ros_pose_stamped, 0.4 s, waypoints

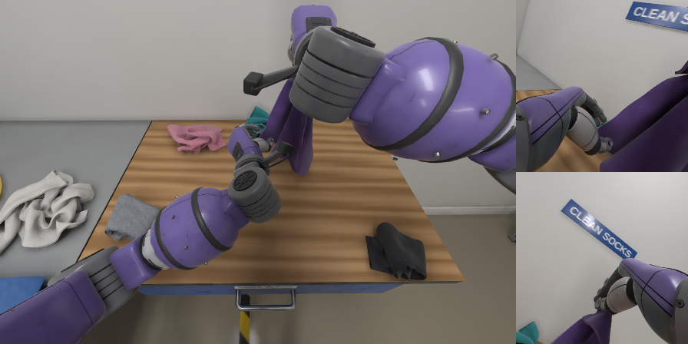R 579 -74 1143, 71 -5 -71, 70 -6 71, 0, tips 15 43 125, 21 50 125, 3 53 126, -12 44 120. L 565 -11 967, 76 -47 -45, -59 -79 -18, 30, tips 15 -25 124, 21 -70 125, 4 -69 125, -13 -69 122. Base. Head 0 50. Camera 166 0 1301, 64 0 -77, 0 -100 0
right_pose: {position: {x: 0.5794, y: -0.0743, z: 1.1433}, orientation: {x: 0.679, y: 0.627, z: 0.261, w: 0.280}}
right_gripper: {position: 0.0000}
right_thumb: {thumb_x: 0.0153, thumb_y: 0.0430, thumb_z: 0.1245}
right_index: {index_x: 0.0212, index_y: 0.0498, index_z: 0.1255}
right_middle: {middle_x: 0.0030, middle_y: 0.0531, middle_z: 0.1263}
right_ring: {ring_x: -0.0121, ring_y: 0.0437, ring_z: 0.1200}
left_pose: {position: {x: 0.5645, y: -0.0109, z: 0.9670}, orientation: {x: 0.793, y: -0.314, z: 0.515, w: 0.090}}
left_gripper: {position: 0.0296}
left_thumb: {thumb_x: 0.0152, thumb_y: -0.0249, thumb_z: 0.1243}
left_index: {index_x: 0.0208, index_y: -0.0695, index_z: 0.1252}
left_middle: {middle_x: 0.0041, middle_y: -0.0694, middle_z: 0.1252}
left_ring: {ring_x: -0.0127, ring_y: -0.0689, ring_z: 0.1218}
base: {forward: 0.0000, left: 0.0000, turn_left: 0.000}
head: {pan: -0.001, tilt: 0.871}

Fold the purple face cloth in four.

right_pose: {position: {x: 0.5788, y: -0.0747, z: 1.1437}, orientation: {x: 0.679, y: 0.627, z: 0.261, w: 0.280}}
right_thumb: {thumb_x: 0.0183, thumb_y: 0.0722, thumb_z: 0.1100}
right_index: {index_x: 0.0194, index_y: 0.0321, index_z: 0.1172}
right_middle: {middle_x: 0.0046, middle_y: 0.0418, middle_z: 0.1205}
right_ring: {ring_x: -0.0121, ring_y: 0.0436, ring_z: 0.1199}
left_pose: {position: {x: 0.5645, y: -0.0108, z: 0.9670}, orientation: {x: 0.793, y: -0.314, z: 0.515, w: 0.090}}
left_gripper: {position: 0.0172}
left_thumb: {thumb_x: 0.0153, thumb_y: -0.0311, thumb_z: 0.1243}
left_index: {index_x: 0.0208, index_y: -0.0632, index_z: 0.1252}
left_middle: {middle_x: 0.0041, middle_y: -0.0616, middle_z: 0.1252}
left_ring: {ring_x: -0.0127, ring_y: -0.0594, ring_z: 0.1218}
base: {forward: -0.0007, left: 0.0004, turn_left: 0.000}
head: {pan: -0.002, tilt: 0.868}
